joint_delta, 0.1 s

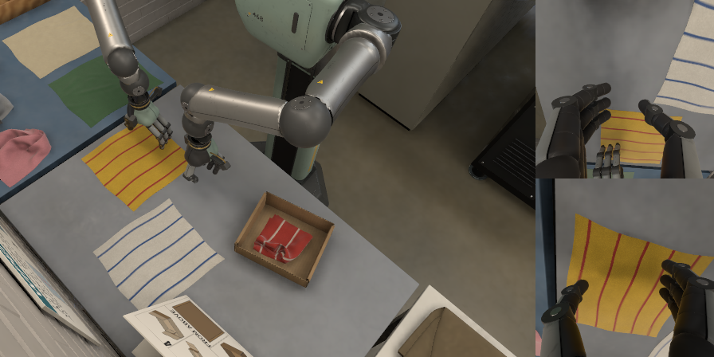R joints 86 47 -111 113 -69 -12 49, 440 -229 60, 0 0 -100, -28 96 0, 105, tips 0 -64 145, 23 60 147, 0 59 146, -23 60 146. L joints 98 12 -114 104 -67 2 -1, 457 22 120, 0 0 -100, 100 -3 0, 40, tips 0 29 145, 23 -28 147, 0 -28 147, -23 -28 147. Torso joints 790. Base. Camera 903 499 1202, -44 -26 -86, -62 78 8

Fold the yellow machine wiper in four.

R514505490489506515417485t500507500i500490500m500490500r500489500 L495473502471500502495501t500500500i500500500m500500500r500501500 B500500500
